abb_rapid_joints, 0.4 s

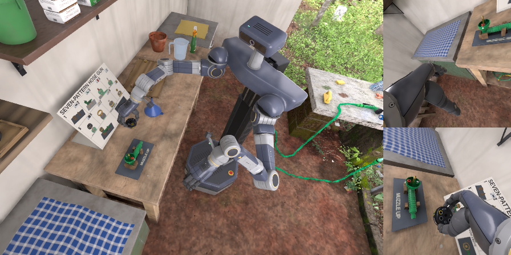R joints 28 85 -68 72 56 -79 35, 648 -141 178, -1 -1 -100, 100 9 -1, 45, tips 16 13 124, 24 73 126, 6 73 125, -10 43 56, -22 42 51. L joints 58 65 -54 110 52 -98 29, 490 276 173, 0 0 -100, -100 0 0, 96, tips 15 12 123, 21 -106 124, 4 -106 125, -13 -107 122, -28 -104 102. Torso joints 582. Base. Camera 749 499 982, -38 -47 -80, -86 50 11
T_ROB_R: MoveAbsJ [28.0,84.6,-68.4,72.4,56.3,-78.6,34.6], vmax, fine, tool0;
T_ROB_R: g_MoveTo 45.0;
T_ROB_R: Set_thumb [15.9,13.4,124.4];
T_ROB_R: Set_index [23.7,73.2,125.6];
T_ROB_R: Set_middle [6.2,73.5,125.3];
T_ROB_R: Set_ring [-10.4,43.1,55.6];
T_ROB_R: Set_little [-21.9,41.6,50.9];
T_ROB_L: MoveAbsJ [58.3,64.9,-54.5,110.4,51.7,-98.4,28.6], vmax, fine, tool0;
T_ROB_L: g_MoveTo 96.0;
T_ROB_L: Set_thumb [15.1,12.0,123.1];
T_ROB_L: Set_index [21.1,-105.7,124.2];
T_ROB_L: Set_middle [4.0,-106.2,125.3];
T_ROB_L: Set_ring [-12.5,-106.9,121.5];
T_ROB_L: Set_little [-28.1,-104.4,102.2];
Set_torso [582.4];
Set_base [0.0,0.0,0.0];

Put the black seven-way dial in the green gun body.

T_ROB_R: MoveAbsJ [11.7,86.6,-66.5,49.8,61.8,-69.4,15.7], vmax, fine, tool0;
T_ROB_R: g_MoveTo 30.0;
T_ROB_R: Set_thumb [16.5,29.4,122.3];
T_ROB_R: Set_index [22.8,65.0,124.3];
T_ROB_R: Set_middle [6.1,65.3,123.2];
T_ROB_R: Set_ring [-10.6,43.5,55.4];
T_ROB_R: Set_little [-21.5,41.5,50.9];
T_ROB_L: MoveAbsJ [58.4,64.7,-54.7,110.5,51.6,-98.3,28.5], vmax, fine, tool0;
Set_torso [583.6];
Set_base [-0.2,-0.1,0.0];
